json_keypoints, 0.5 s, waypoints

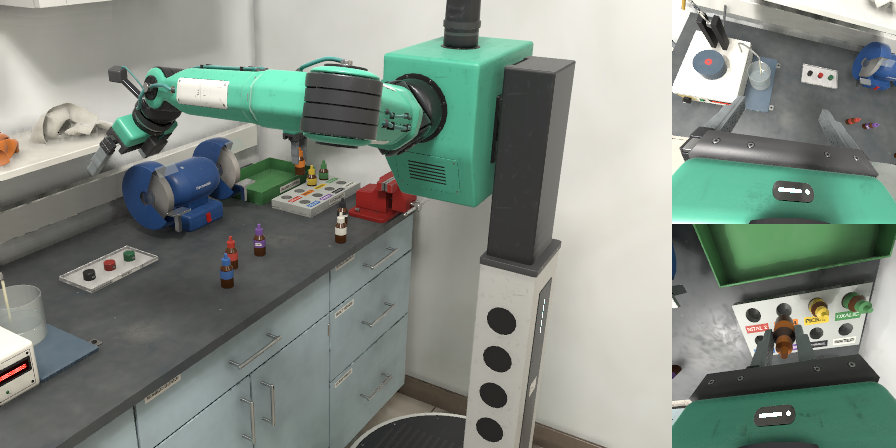R 715 -357 139, 0 0 -100, 1 -100 0, 30. L 473 555 427, 71 -1 -71, 0 -100 1, 110. Base. Camera -518 1399 832, 49 -78 -39, -85 -53 1
{"right": {"points": [715.0, -357.5, 258.5, 714.5, -332.1, 138.6, 714.8, -382.5, 138.5]}, "left": {"points": [387.8, 556.5, 511.6, 472.5, 490.1, 427.7, 473.1, 620.1, 426.1]}, "base": [0.0, 0.0, 0.000]}

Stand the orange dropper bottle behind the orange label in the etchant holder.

{"right": {"points": [714.1, -356.9, 218.3, 713.9, -336.6, 98.3, 714.2, -377.2, 98.3]}, "left": {"points": [387.7, 556.8, 511.6, 472.4, 490.3, 427.8, 473.1, 620.3, 426.1]}, "base": [0.1, 0.0, 0.000]}
